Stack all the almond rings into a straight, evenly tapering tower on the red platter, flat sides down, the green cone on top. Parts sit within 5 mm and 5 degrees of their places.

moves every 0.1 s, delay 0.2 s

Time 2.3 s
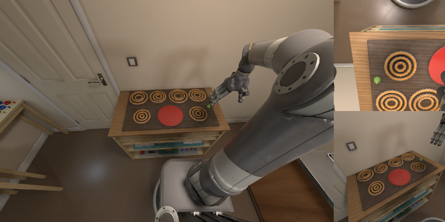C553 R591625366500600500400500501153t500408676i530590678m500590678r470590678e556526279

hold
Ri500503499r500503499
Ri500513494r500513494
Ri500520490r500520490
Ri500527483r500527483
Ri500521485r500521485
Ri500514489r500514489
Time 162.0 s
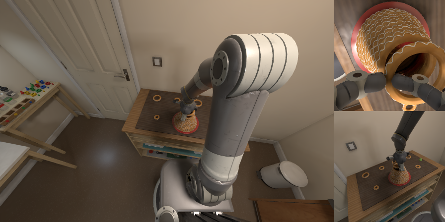C553 R537672372509598517545481587007t500483658i530595676m500513661r470597676e535529296

R500511500
R500508499
R500505500t500504498i500499500m500492496r500499500
Rt500501499i500499500m500497498
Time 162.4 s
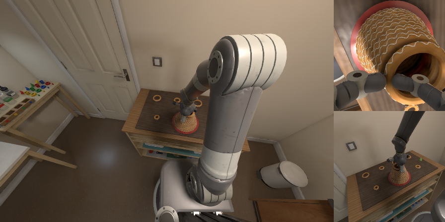C553 R537677372509598517545481587007t500483658i530595676m500513661r470597676e535531300

R500500500t500499500i500501500m500501500r500501500
Rt500498500i500501500m500502500r500501500
Rt500496500m500504500
Rt500495500i500505498m500506500r500505497
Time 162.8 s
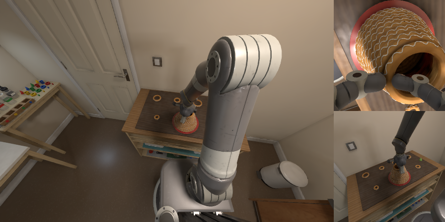C553 R537678372509598517545481587007t500483658i530595676m500513661r470597676e534531301

Rt500497500i500516491r500515491
Ri500519489r500520487
R500498500i500516489r500516489
R500495500i500514490m500500499r500512491
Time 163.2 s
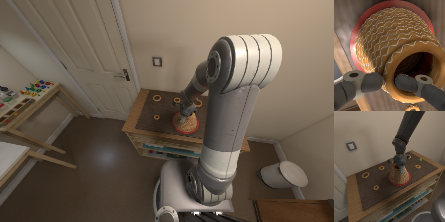C553 R537678372509598517545481587017t500479658i530602673m500519661r470603672e534531301

R500491500i500510492r500508494
R500488500r500505496
R502485503r500502498
R505482508
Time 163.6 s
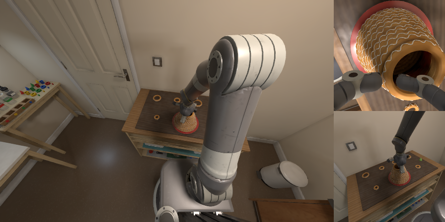C553 R537676372509598517545481587018t500478658i530622660m500519660r470622659e535530299

R512484518i500501499r500501499e510499500
R518488528500499501500r500503497
R524495537499499501500
R526500542498499501500
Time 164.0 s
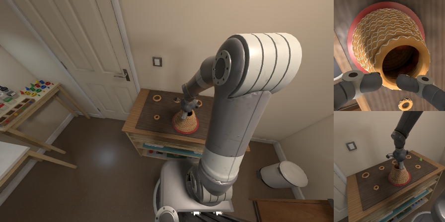C552 R539669376509598517545481587018t500478658i530624658m500519660r470622660e537529297

R527505543498499501500r500504496
R528508543498499501500
R528511543497499501500
R527514543497500502500
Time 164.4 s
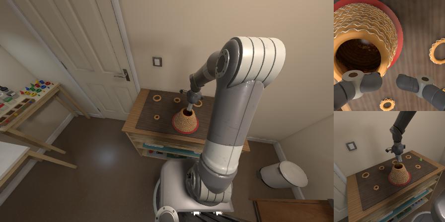C553 R550668393507599514544484588018t500478658i530624657m500519660r470622659e543535309

R526517542497500502500
R525520540498499501500
R523526537498499501500
R521531533499499501500
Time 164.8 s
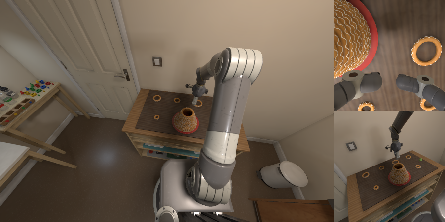C553 R563674412504600508544491589018t500478658i530624657m500519660r470622659e551548326

R517537527499499501500
R512540519
R507537512
R503531506
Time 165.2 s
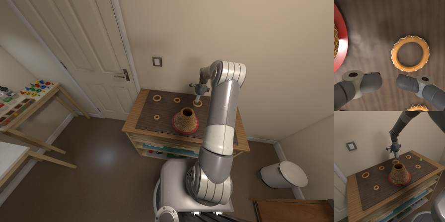C553 R572688426502600504542496591018t500478658i530625657m500519660r470622659e557567340

R501523502
R500515500
R500508500
hold
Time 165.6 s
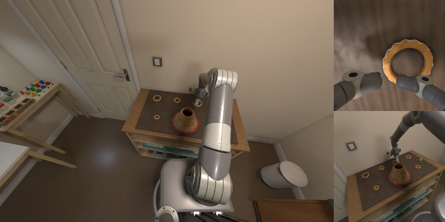C553 R574702430502600504542495591018t500478658i530625657m500519660r470622659e559578346

hold
hold
R499509499
R499517498
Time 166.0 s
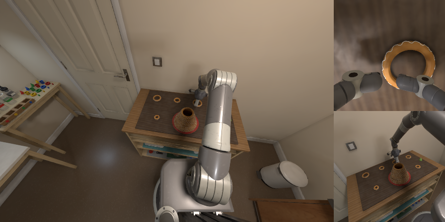C553 R574704430502600505542495591018t500478658i530625657m500519660r470622659e559579347

R500519498
R500515499
R500511499
R500509500
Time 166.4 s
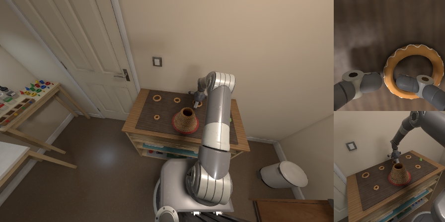C553 R574711429502600505542495591018t500478658i530625657m500519660r470622659e559582348

R500507500
R500504500t500504500m500496500r500503497
R500501500t500505500m500495500
R501501501
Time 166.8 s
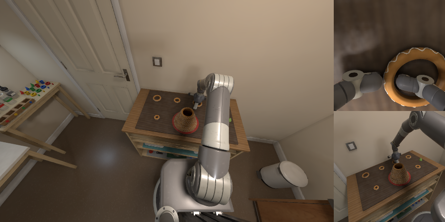C553 R574715429502600505542495590018t500478658i530625657m500519660r470622659e559585349

Rt500504500m500495500r500503497
R501500501t500499500m500499500
Rt500500499i500498502m500497498r500502498
R500501500t500501498i500494505m500496497r500499500
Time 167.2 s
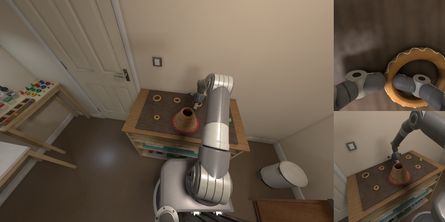C552 R574715430502600505542495591009t500483658i530625657m500515660r470621660e559585349

Rt500503499i500493506m500495498r500498501
Ri500494505r500499501
Ri500494505r500501499
Ri500495504r500502499
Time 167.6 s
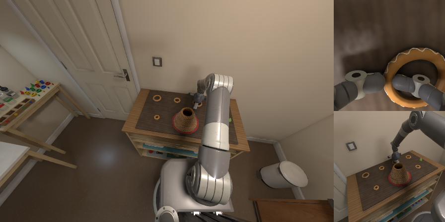C552 R574715430502600505542495590009t500482657i530619662m500514659r470615665e559585349

R500500499i500496503m500496498r500499501
R500498499r500497502
R500495500i500498501
R500491500t500502499i500498501
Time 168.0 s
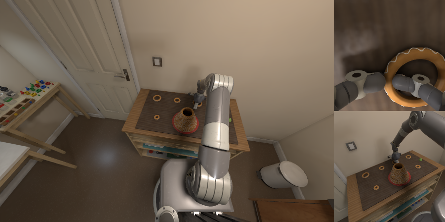C553 R574715430502600505542495591008t500483657i530613666m500514660r470616665e559585349

R500489500i500497502r500497502
R500487500i500496503r500496503
R500484500
R500480500500499500500
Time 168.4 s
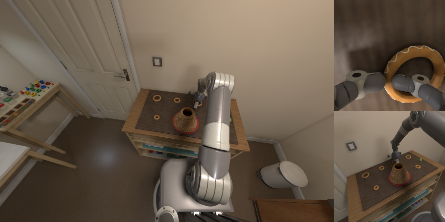C553 R574711430502600505542494590008t500483657i530610668m500514660r470612667e559583348

R499476499502498499500i500500499r500499500
R498469496504498498500i500501499
R496461493506498497500t500503499i500499500r500498501
R493456488505498498500i500495503m500495498r500495503
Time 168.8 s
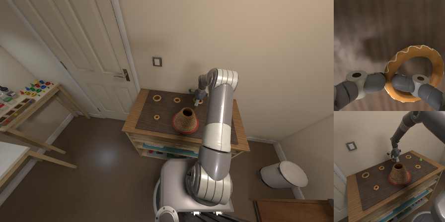C553 R574701429503600507540492591008t500483657i530607670m500514660r470609669e558576345

R489456481502497499500r500494503
R484461474500496499500i500494503r500495503e494462470
R480466468500496500500t500504498i500495502m500493496r500494503e494464468
R478473463499496500500i500495503r500494503
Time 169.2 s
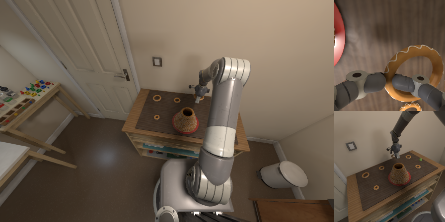C553 R570682423505599514536485592008t500483658i530604672m500514660r470604672e555559335

R476479459499496500500t500505498i500495502m500492496
R474485458499495501500m500491495r500496502
R473488457499495501500i500497501r500497501
R474490456499496500500r500497501
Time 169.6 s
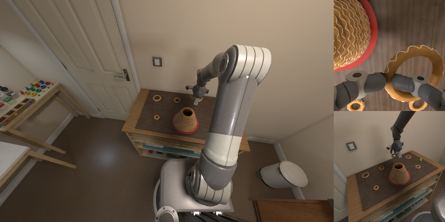C553 R560671406505599515530484594008t500483658i530597675m500514660r470598675e551543320

R473493456499496500500
R474495458499497500500
R476497460498497500500
R480499466
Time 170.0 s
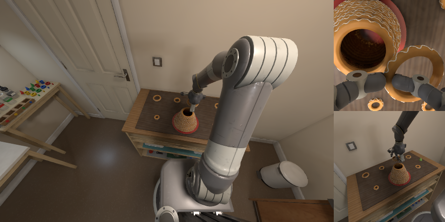C552 R548667387504599515524484596007t500483658i530595676m500514660r470595676e546533305

R484502474499499501500
R490505484
R495507492499499500500
R498505498
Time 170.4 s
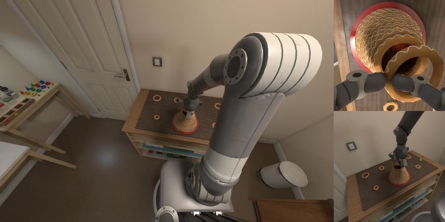C552 R540667374503599515522485596007t500483658i530595676m500514660r470594676e542528295

hold
hold
hold
R501506500
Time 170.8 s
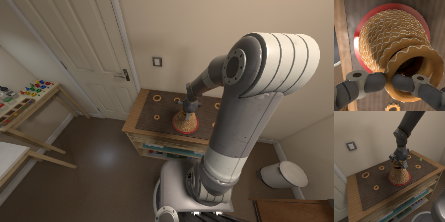C553 R539669372503599514521485597007t500483658i530595676m500514660r470594676e541528295

R501511500
R501512500
R500510500
R500508499
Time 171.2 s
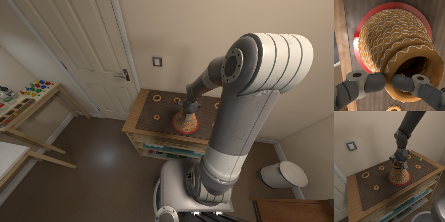C553 R539672372503599514521486597007t500483658i530595676m500514660r470594676e541529297

R500505500t500504498m500493497
R500502500t500502499m500498499
Rt500499500m500501500
Rt500498500m500503500
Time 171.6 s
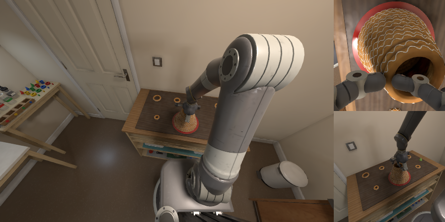C553 R539675372503599514521486597007t500483658i530595676m500513660r470594676e541530300

Rt500496500m500504500
Rt500496500i500504498m500505500r500504498
Ri500515492r500515492
R500499500i500520488r500517491
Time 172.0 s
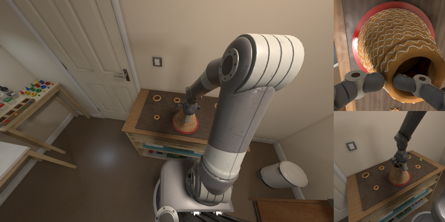C553 R539675372503599514521486597013t500481658i530595676m500516660r470595676e541530300

R500497500i500519488r500520487
R501495500i500515490r500516489
R501491500i500509493r500511491
R499487500i500505495r500506495
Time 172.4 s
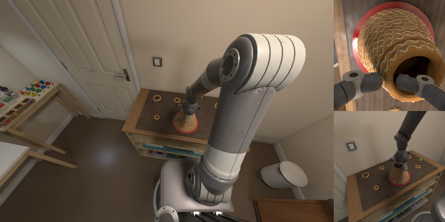C553 R539674372503599514521486597017t500479658i530617663m500519660r470615664e541530299

R496485504i500503497
R491485510
R483489520500499500500
R476494528500498500500
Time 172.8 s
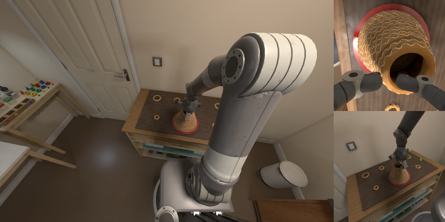C552 R538668374503599514521485597018t500478658i530624657m500519660r470621661e541529296

R471500534500497500500
R468505538500497500500
R467509538500497500500
R467511538501497500500
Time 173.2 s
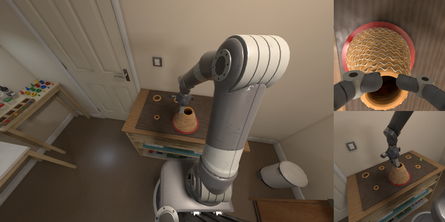C552 R527667387503599514518486597018t500478658i530624657m500519660r470621661e539531302

R467512538501497501500
R468513537501497501500
R468515537501497500500
R468516537501496500500
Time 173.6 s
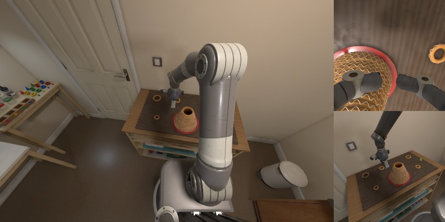C552 R513672404502599514513486598018t500478658i530624657m500519660r470621661e533541318

R468517536501496500500
R469517536501496500500
R470518536501497501500
R470520536502497501500
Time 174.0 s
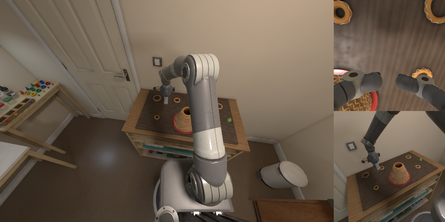C553 R499679420502599513508486599018t500478658i530624657m500519660r470621661e526554332

R470521536502497500500
R470521535501497500500
R471523533501497501500
R476525530501497501500
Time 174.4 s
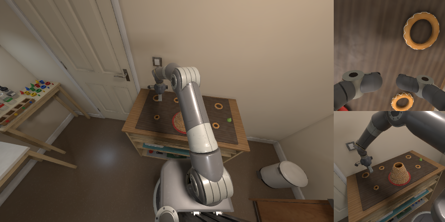C552 R485688436501599514503486599018t500478658i530624657m500519660r470621661e518572343

R483525522
R489523515502499500500
R494518508
R499512503
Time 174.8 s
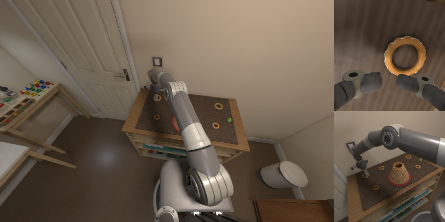C553 R475699447500599514500486599018t500478658i530624657m500519660r470621661e511595351

R501506501
hold
hold
hold
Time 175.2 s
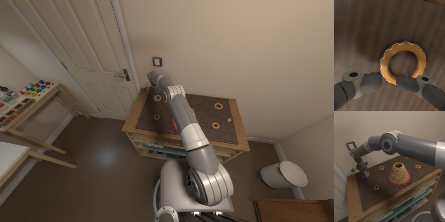C553 R474704449500599515500485599018t500478658i530624657m500519660r470621661e509602352

R500509499
R500518498
R500520499
R500516500
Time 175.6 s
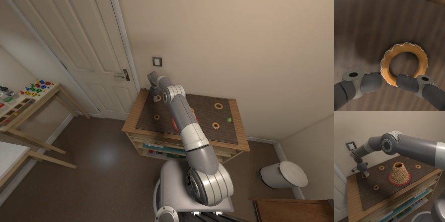C552 R474706449500599515500485599018t500478658i530624657m500519660r470621661e509603352

R500511500
R500509500
R500506500
R500504500t500504500m500496500r500504496
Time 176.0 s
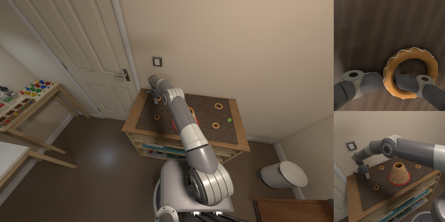C553 R474713448500599515500485599018t500478658i530624657m500519660r470621661e509607353

Rt500505500m500495500
R500501501m500495500
Rt500504500m500495500
R500501501t500503500m500495500
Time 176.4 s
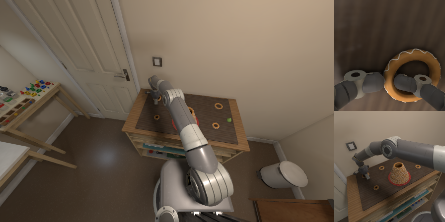C552 R474714449500599515500485599011t500482658i530624657m500516660r470620661e508609353

Rt500499499i500500501m500498498r500504496
R500501499t500501498i500496503m500495496r500502498
R500501499i500493506r500499500
Rt500503499i500492506r500499501
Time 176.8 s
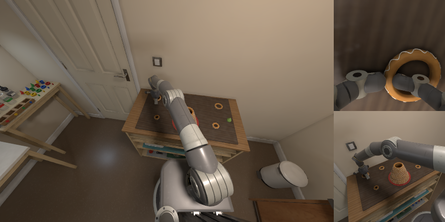C552 R474714449500599515500485599008t500483657i530625657m500514660r470619662e508610353

Ri500493505m500494497r500499501
Ri500492506m500493497r500499501
Rt500504499i500492505m500492497r500496503
R500498500i500492505m500492496r500495504
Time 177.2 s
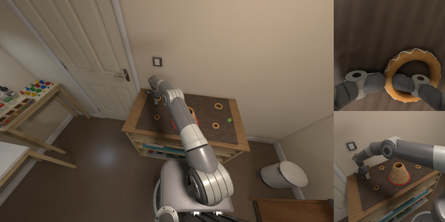C553 R474714449500599515500485599008t500483657i530615664m500514660r470616665e508609353

R500495500t500505498i500492505r500495504
R500491500i500493504m500491496r500496503
R500489500i500493504
R500486500i500493504m500491495r500498501
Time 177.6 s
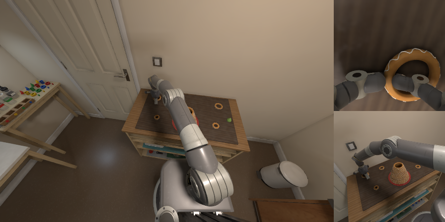C553 R474713448500599515500485599007t500483658i530605670m500513660r470610669e509608353

R501485499i500494503
R506485494i500494503
R512485488r500497502e514467497
R518484482501500500500r500495503e518457494
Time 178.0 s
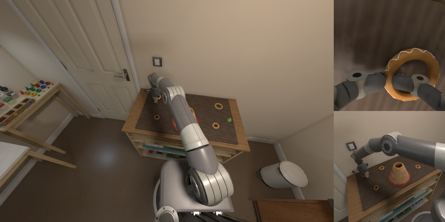C553 R475707448500599515500485599007t500483658i530597675m500513661r470607670e509604352

R523483476
R527480470501500500500r500498501
R529477466
R531476465r500499501
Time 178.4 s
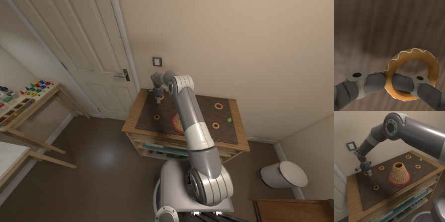C553 R483700439500599517500483599007t500483658i530595676m500513661r470603673e516586349

R531476466
R531476466
R531475466r500503498
R530475466
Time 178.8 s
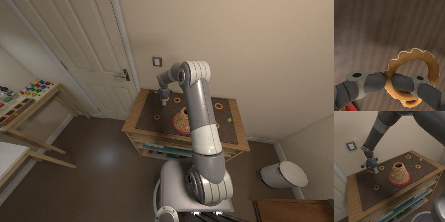C553 R496689424500598518500482598007t500483658i530595676m500513661r470603674e524564339

R530475467
R530475467r500500499
R531475467
R531476466r500497502
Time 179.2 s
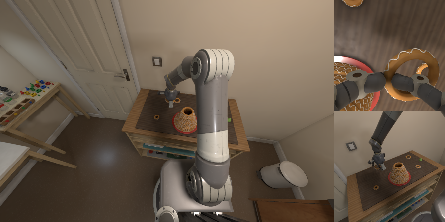C553 R510678409500598518500482598007t500483658i530595676m500513661r470606672e533548326

R531478466r500494503
R531479466
R532481465r500498501
R532485466r500497501
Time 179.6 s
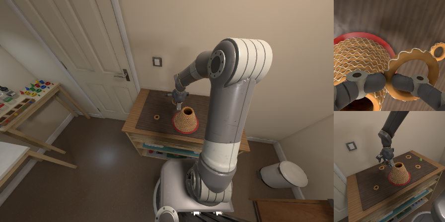C553 R523668394500598518500482598007t500483658i530595676m500513661r470600674e539536310

R530490467
R526498472
R520506478r500498501
R513510487
